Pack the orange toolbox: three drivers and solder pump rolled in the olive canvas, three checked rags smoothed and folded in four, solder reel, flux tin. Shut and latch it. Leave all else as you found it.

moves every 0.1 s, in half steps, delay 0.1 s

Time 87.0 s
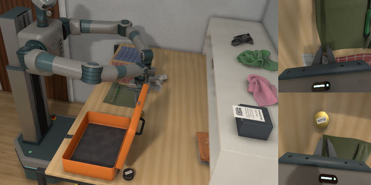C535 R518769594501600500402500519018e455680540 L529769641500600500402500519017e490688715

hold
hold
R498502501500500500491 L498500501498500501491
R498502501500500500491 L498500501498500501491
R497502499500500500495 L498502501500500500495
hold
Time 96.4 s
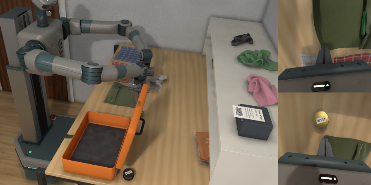C535 R518769594500600500402500519002e454679540 L527768641499600500402499519002e490688717

R482452505 L487452505
R480448506 L485450506502500499500
R480446506 L483448507
R478448505 L482448505
R475448504 L477448508
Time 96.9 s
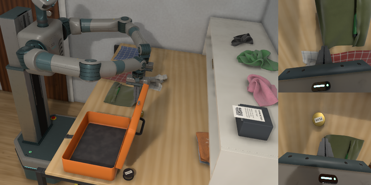C535 R514758595500600500402501519002e452673538 L524758642500600500402500519002e489682719

R469450505 L472450506e496468509
R464450508 L465450507
R462452509 L461452507
R459452508 L459452508
R459454508 L459454508
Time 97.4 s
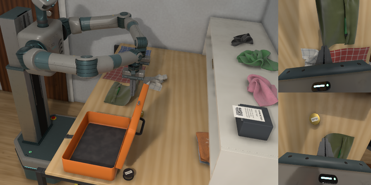C535 R506746596501600500402501519002e449666535 L516747643500600500402500519002e488675723

R456456508499500503500e487470493 L457456509
R455460508e487470493 L455460508
R450466509 L451466510
R447472511 L447472511
R444478510 L442478511
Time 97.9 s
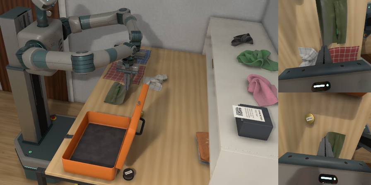C535 R496739598500600499402500519002e445659532 L506739645500600500402500519002e486670728

R442480511 L440482512
R440482512 L440482512
R440484512 L441484513
R440488512 L440486512e494488514
R440492512 L440492512e495488512
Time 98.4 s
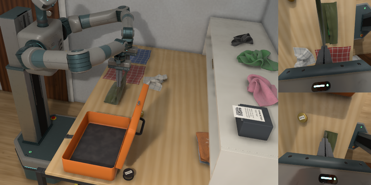C535 R485736600500600499402500519002e442656529 L495736648500600500402500519002e485667732

R440498512 L440500512
R440506512 L442506511
R440512512e494500492 L442512511
R442516511e494498494 L443516512
R443518512 L443518512
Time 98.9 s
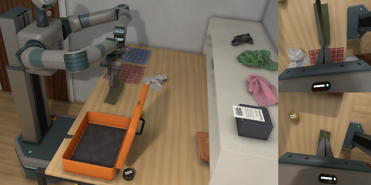C535 R471738603500600499402500519002e439655527 L481738650500600500402500519002e484666734

R445520511 L445520511
R449524511 L449524511
R456526510 L456528510
R462530509 L460532510
R464534508 L465534510500500500500
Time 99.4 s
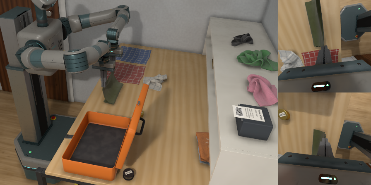C535 R461744605500600499402500519002e440656526 L471744652500600500402500519002e484669735

R464536508 L466534509
R466536509 L468534508
R468534508e509516504 L468534508e504518498
R470534507e510516506 L471534509e504518498
R474532507e509516504 L476532506e504518498
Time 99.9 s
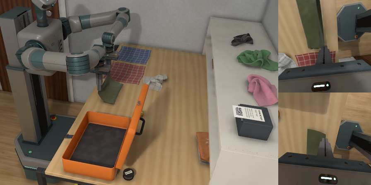C535 R455751607499600499402500519002e442660527 L465751654500600500402500519002e485673735

R480532504 L480532506
R484530504 L486532503
R486530503 L488530504
R486530503 L490530503
R486530503 L488528504
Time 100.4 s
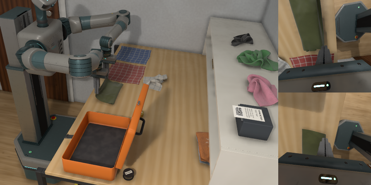C535 R452758608499600499402500519002e444664528 L462758655500600500402500519002e486678735

R488528502 L490528503
R489524501 L490524503
R492518502 L494518501
R494512501 L494512501
hold
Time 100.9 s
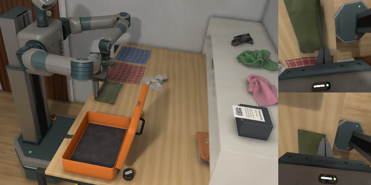C535 R450764608499600499402499519002e446668529 L461764655500600500402500519002e486681734

hold
hold
R498498501
hold
hold
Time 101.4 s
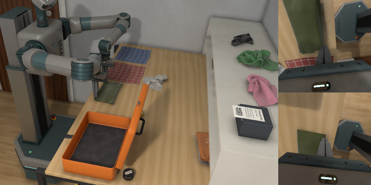C535 R450764608499600499402500519002e446668529 L461764655500600500402500519002e486682734

hold
R496500500 L496500502
R494502501 L494502501
R492506502502500499500 L492506502
R490508503 L490508503
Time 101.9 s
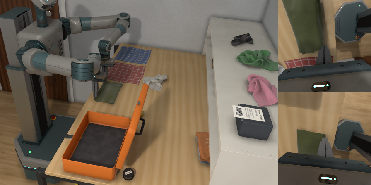C535 R449765608500600500402500519002e446669529 L460765655500600500402500519002e486682734

R489510501 L488510504
R488510502 L488508504
R489508501 L488506504
R492506502 L492504502
R494502501
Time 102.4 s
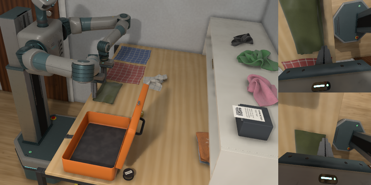C535 R447766609500600500402500519002e446671529 L458766656500600500402500519002e487684734

hold
L498500501
hold
hold
hold
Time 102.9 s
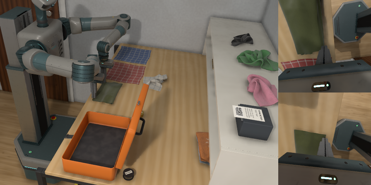C535 R447767609500600500402500519002e446671529 L458767656500600500402500519002e487684734

hold
hold
R497498499499500498528 L498496501500500500528
R497496499 L496494502
R496492500e499490498 L496490500
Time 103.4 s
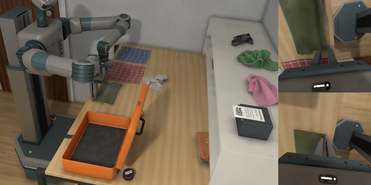C535 R447767609500600500402500519030e446671529 L458767656500600500402500519030e487684734

R496486502e498484501 L494488501
R496482500 L494482501
R496478500 L495478503
R496472500 L496472505
R498466501 L498468508
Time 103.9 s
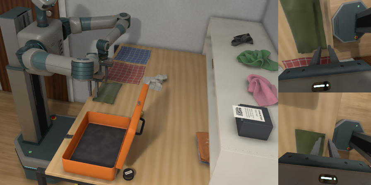C535 R446762609500600500402501519030e445667529 L457762657500600500402500519030e486681734

R498464501 L499464510
R501466502 L499464510
R500474500 L499472507
R500480500 L498482505
L499490503
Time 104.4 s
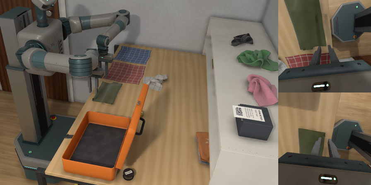C535 R447756609500600500402500519030e444663528 L457756658500600500402500519030e485677737

R500494500 L499494503
hold
hold
hold
R505498504502500499540 L502498508
R512496509502500499540 L510496519
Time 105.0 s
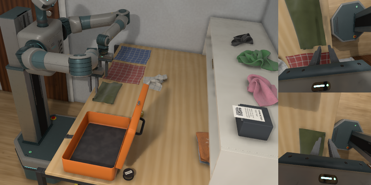C535 R447756609500600500402500519047e444662528 L458756659500600500402500519030e485676738

R528494519500500500540 L523492542e481496558
R545492528500500500524 L536488562e469490582
R558490537 L545486580e458492600
R565490540500500500500 L552484588
R565492540e527500542 L554484591
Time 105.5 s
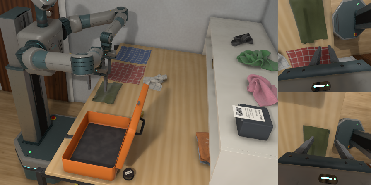C535 R457755615500600500402500519094e447662534 L466754672500600500402500519030e478675755

R559498539e527502542 L555484593
R553504535e525508539 L553486594
R547512532e524516537 L553488594
R545516528e522520533 L553488594
R542520527e522520532 L552490592
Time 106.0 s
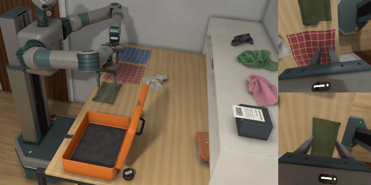C535 R469756622500600500402500519094e453664543 L478751693500600500402500519030e464676776

R539520527 L549490587
R533522523 L545492583
R525524516 L538492570
R514528509 L530494556
R506530503 L521496543
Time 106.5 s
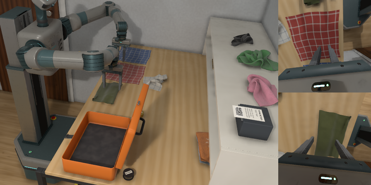C535 R476761627500600500402500519094e457668548 L487750710500600499402500519030e454679788

R500530500 L517496536
R497528499 L513498532
R497526499 L512498527
R499520498 L509498520
R499514498 L505496513
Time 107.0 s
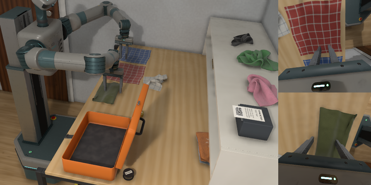C535 R476768627500600500402500519094e458672549 L491750717500600500402500519030e450680791

L501496506
hold
L500498500
R497498499
L499498498500502500500
hold
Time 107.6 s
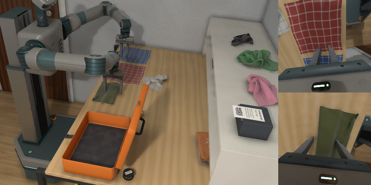C535 R476769627500600500402500519094e458673549 L492750718500600500402500519030e449680792

hold
hold
hold
hold
R498498496 L496498497
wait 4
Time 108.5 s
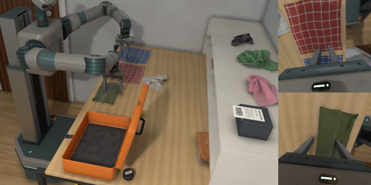C535 R476769627500600500402500519094e458673549 L491750718500600500402500520030e449680792

R497498499500500500497
hold
R497498499500500500497
hold
R499500498500500500497
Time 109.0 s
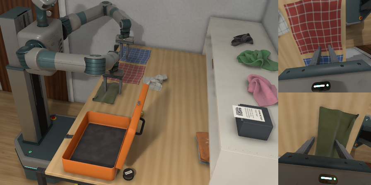C535 R476769627500600500402500519085e458673549 L491750718500600500402500520030e449680792

hold
R499500498500500500497
R497498499
R497498499502500499497
hold
